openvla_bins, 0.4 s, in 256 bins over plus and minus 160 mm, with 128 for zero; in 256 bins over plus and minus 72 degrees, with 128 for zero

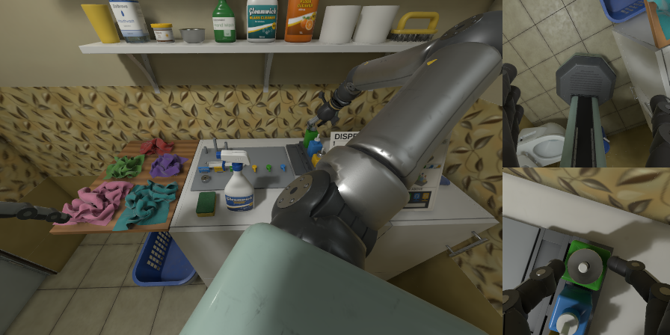R 310 -204 818, -19 32 93, 91 -29 29, 42, tips 0 -31 145, 23 101 131, 0 29 147, -23 101 131. L -392 136 263, 0 74 68, 49 -59 64, 126, tips 0 76 145, 23 -74 147, 0 -74 147, -23 -74 147. Base. Head -61 42. Camera 1409, 0 -74 -68

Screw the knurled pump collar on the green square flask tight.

128 128 128 128 128 128 66 128 131 128 128 128 128 128 123 128 128 127 129 128 128 128 128 128 128 255 128 128 128 128 128 128 128 128 128 128 128 128 128 128 128 128 128
